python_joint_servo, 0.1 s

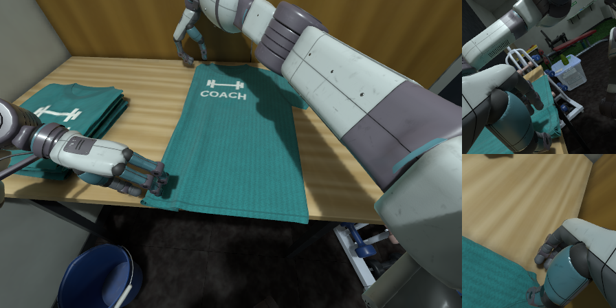R joints 120 22 -61 31 75 -83 -49, 1014 -316 50, -14 -29 -95, 58 75 -32, 45, tips 21 25 153, 30 90 154, 6 91 154. L joints 86 44 -50 117 122 -79 -60, 506 29 50, -23 -33 -91, 51 76 -40, 45, tips 21 -25 153, 30 -91 155, 6 -91 155. Torso joints 279. Base. Head -30 52. Camera 243 -38 421, 53 -31 -79, -50 -87 0
right.servo_j([2.091, 0.380, -1.063, 0.535, 1.310, -1.449, -0.852])
right.gripper.move(0.045)
right.move_thumb(0.021, 0.025, 0.153)
right.move_index(0.030, 0.090, 0.154)
right.move_middle(0.006, 0.091, 0.154)
left.servo_j([1.498, 0.764, -0.875, 2.047, 2.121, -1.385, -1.044])
left.gripper.move(0.045)
left.move_thumb(0.021, -0.025, 0.153)
left.move_index(0.030, -0.091, 0.155)
left.move_middle(0.006, -0.091, 0.155)
torso.move(0.279)
base.move(0.000, 0.000, 0.000)
head.move(-0.525, 0.906)

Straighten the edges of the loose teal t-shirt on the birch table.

right.servo_j([2.093, 0.399, -1.047, 0.565, 1.318, -1.457, -0.842])
right.gripper.move(0.046)
left.servo_j([1.522, 0.759, -0.873, 2.059, 2.116, -1.389, -1.014])
left.move_index(0.029, -0.091, 0.155)
